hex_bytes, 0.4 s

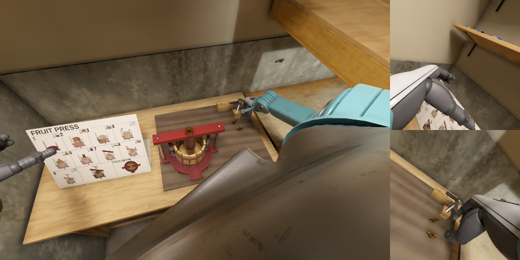R 256 656 555, -1 100 0, -2 0 100, 18, tips 15 24 124, 15 70 126, 6 43 74. L -357 312 174, 24 32 92, 97 -1 -26, 96, tips 15 12 123, 21 -106 124, 4 -106 125. Base. Head -39 55. Camera 801, 0 82 57, 100 0 0

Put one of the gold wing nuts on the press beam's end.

8007FE82C800800800CF7800800800800800800800800800800800800800800800000800800800800800800800800800800800800800800
